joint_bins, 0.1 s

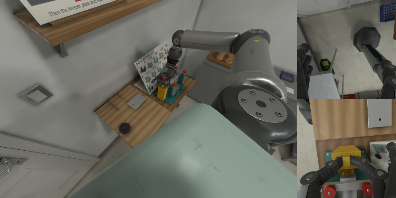R joints 85 73 -99 94 -74 13 96, 457 -425 187, -5 27 -96, 97 26 2, 8, tips 0 -14 144, 23 79 145, 0 12 146, -23 87 141. L joints 21 146 -8 115 -83 57 -166, 294 469 577, 0 -2 -100, 0 -100 2, 126, tips 0 76 145, 23 -74 147, 0 -74 147, -23 -74 147. Torso joints 935. Base. Head -36 56. Camera 110 -42 769, 45 -33 -83, -59 -81 0

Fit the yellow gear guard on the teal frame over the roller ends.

129 128 128 124 126 129 124 0 128 128 128 128 128 128 128 128 128 128 128 128 128 128 128 128 128 128 128 255 128 128 128 128 128 128 128 128 128 128 128 128 128 128 128 128 128 128
